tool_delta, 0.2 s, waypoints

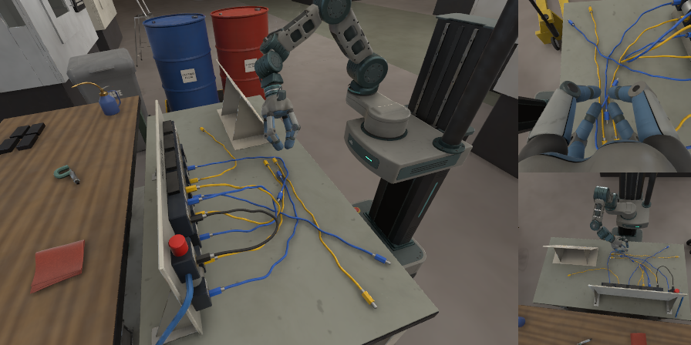R 52 471 692, 14 77 -63, -81 46 37, 24, tips 0 -22 158, 21 0 157, 0 21 157, -21 0 157. Base. Camera 632, -4 65 76, 100 6 0

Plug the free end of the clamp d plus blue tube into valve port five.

R492508514494507511509t500495500i505500500m500505500r494500500 B500500500
